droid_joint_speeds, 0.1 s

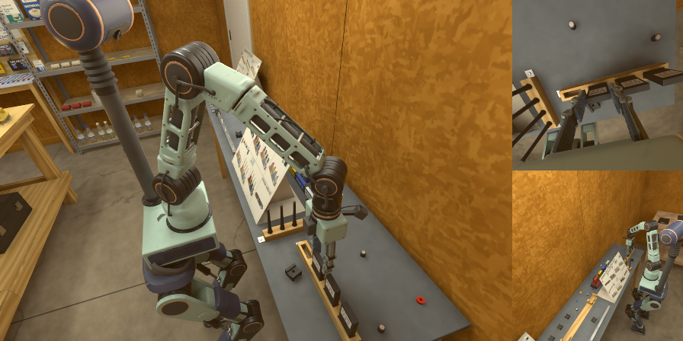R joints 42 19 1 113 -1 49 -40, 356 -287 950, 0 0 -100, -2 -100 0, 50. Torso joints 330. Base. Camera 114 -658 1590, 18 77 -61, 95 -30 -9

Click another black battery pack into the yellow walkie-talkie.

[0.00, -0.12, 0.00, -0.07, 0.01, 0.18, 0.00, 0.71, 0.000, 0.000, 0.000, 0.00]
